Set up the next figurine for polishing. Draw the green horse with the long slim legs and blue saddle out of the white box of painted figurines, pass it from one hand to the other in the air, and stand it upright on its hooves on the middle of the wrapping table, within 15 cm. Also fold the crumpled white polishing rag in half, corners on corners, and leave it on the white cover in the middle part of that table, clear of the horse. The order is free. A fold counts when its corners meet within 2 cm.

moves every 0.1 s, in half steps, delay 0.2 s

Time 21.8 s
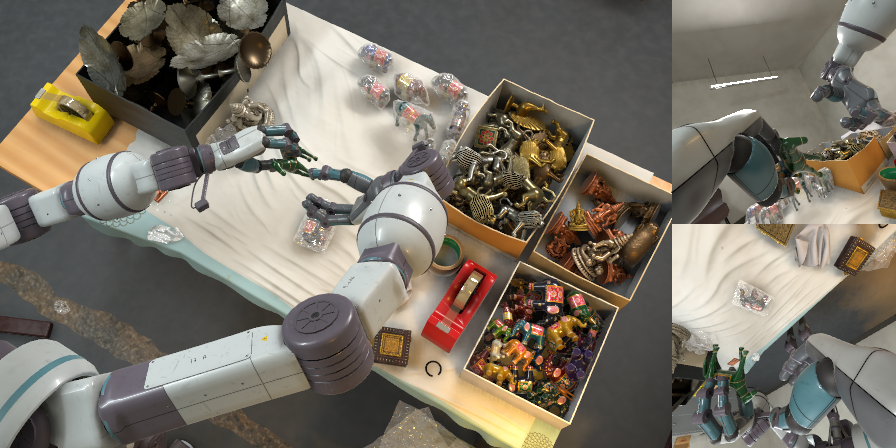C567 R472836413405500530485587453048t522524653i530592655m506592655e485765314 L456853441570569519440571463027t521467653i530422654m506418654e298879419

L528530540505506540500
L531528539505506540500
L531528537505504540500t501486497i500508498
L531530537505504538500t501488498i500506499m501505499
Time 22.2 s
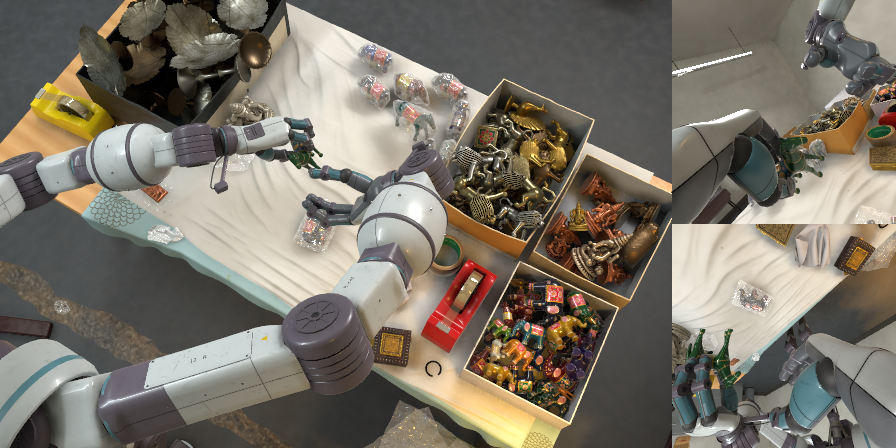C567 R472837413405500530485587453048t522524653i530592655m506592655e485765314 L462862451545587519419549468027t521467653i530422654m506418654e307862433

L531532539505504538500t501487497m501505498
L533532539504506537500i500507498
L533534537504506537500t500486496i500509497
L534554536505504534500t500484496i500510497m500507498
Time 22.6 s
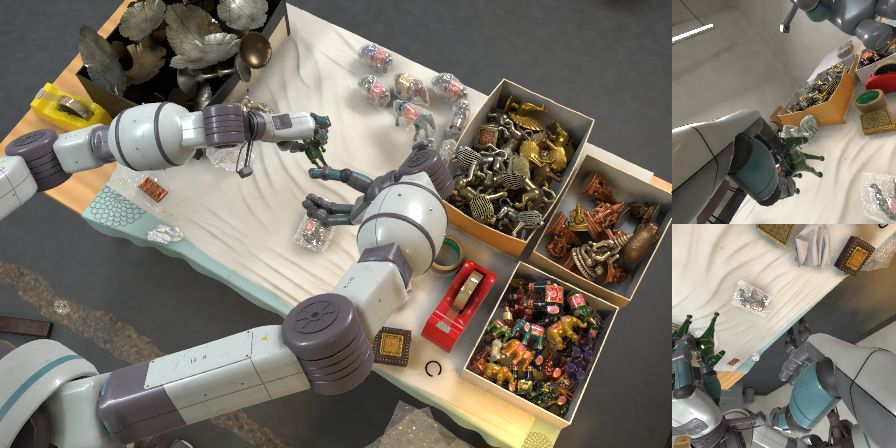C567 R473837413405500530485587453048t522524653i530592655m506592655e485765314 L468869459520596522407526472027t521467653i530421655m506418655e321848438

L533576531505502527500t501483496
L530594523503502516500
L524598515e534516470
L512586507e516522478
